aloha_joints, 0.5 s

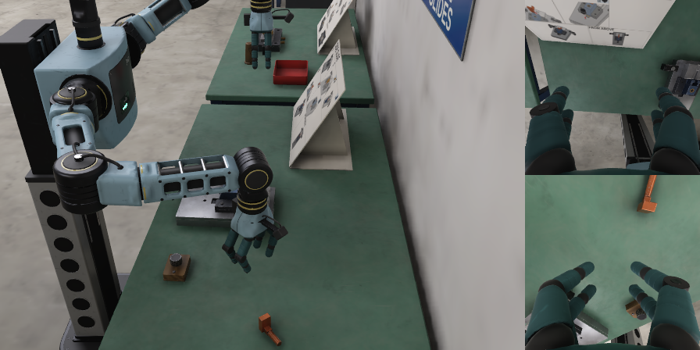R joints 85 75 -86 91 -89 89 -30, 464 -431 105, -3 4 -100, -69 -72 -1, 48, tips 18 -32 131, 19 32 131, -19 32 131, -19 -32 131. L joints 120 43 -97 91 -68 103 -41, 477 199 311, 0 0 -100, 0 -100 0, 112, tips 19 66 131, 19 -66 131, -19 -66 131, -19 66 131. Torso joints 676. Base. Camera 511 -1253 847, -2 84 -55, 100 2 -1
[2.102, 0.755, -1.699, 1.583, -1.179, 1.802, -0.721, 1.00, 0.019, 0.066, 0.131, 0.019, -0.066, 0.131, -0.019, -0.066, 0.131, -0.019, 0.066, 0.131, 1.475, 1.311, -1.509, 1.585, -1.553, 1.554, -0.531, 0.43, 0.018, -0.032, 0.131, 0.019, 0.032, 0.131, -0.019, 0.032, 0.131, -0.019, -0.032, 0.131, 0.676, 0.000, 0.000, 0.000]

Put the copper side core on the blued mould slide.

[2.102, 0.756, -1.700, 1.586, -1.180, 1.801, -0.720, 1.00, 0.019, 0.066, 0.131, 0.019, -0.066, 0.131, -0.019, -0.066, 0.131, -0.019, 0.066, 0.131, 1.450, 1.232, -1.551, 1.165, -1.532, 1.491, -0.649, 0.43, 0.019, -0.032, 0.131, 0.019, 0.033, 0.131, -0.019, 0.033, 0.131, -0.019, -0.033, 0.131, 0.677, 0.000, 0.000, 0.000]
